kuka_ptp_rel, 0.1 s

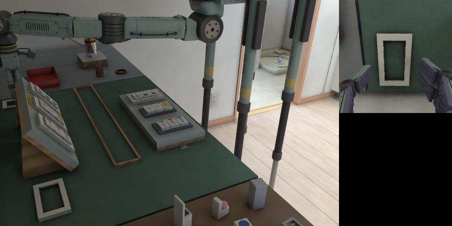R joints -2 95 91 27 -93 -94 -25, 927 -139 57, 0 0 -100, 0 100 0, 82. Torso joints 611. Base. Camera 891 1087 540, -38 -80 -47, -90 43 0

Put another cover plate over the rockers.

PTP_REL {A1 -0.23, A2 -0.61, A3 -0.06, A4 0.48, A5 0.29, A6 0.55, A7 -0.24}
